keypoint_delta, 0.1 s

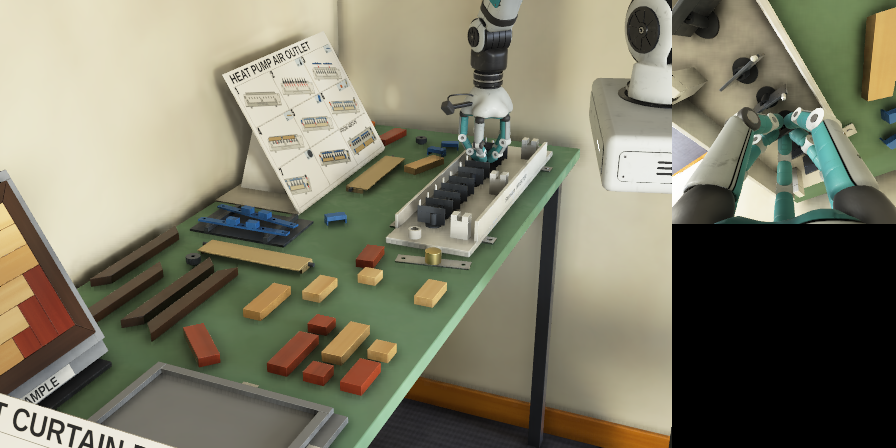R 295 638 1822, 0 100 0, 44 0 90, 14, tips 0 -14 146, 13 -5 145, 8 12 146, -8 13 145, -13 -5 145. Base. Camera 688, -1 40 92, 100 3 0

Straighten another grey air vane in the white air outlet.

R500498500484500467517500535t500479501i520494501m512516500r487515501l480494501 B500500500
